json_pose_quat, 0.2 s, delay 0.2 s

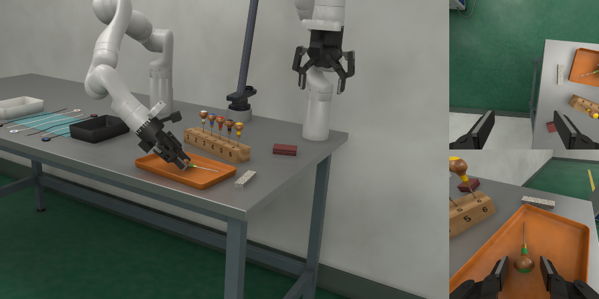R 589 90 32, -25 69 -68, 94 34 0, 50. L 543 457 283, 0 0 -100, 0 -100 0, 85. Camera 1684 750 512, -85 -41 -33, -44 90 4
{"right": {"position": [0.589, 0.090, 0.032], "rotation": [0.327, -0.527, -0.750, -0.229], "gripper": 0.050}, "left": {"position": [0.543, 0.457, 0.283], "rotation": [0.000, 1.000, 0.000, 0.000], "gripper": 0.085}}

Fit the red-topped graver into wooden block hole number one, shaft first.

{"right": {"position": [0.583, 0.091, 0.086], "rotation": [0.316, -0.531, -0.754, -0.220]}}
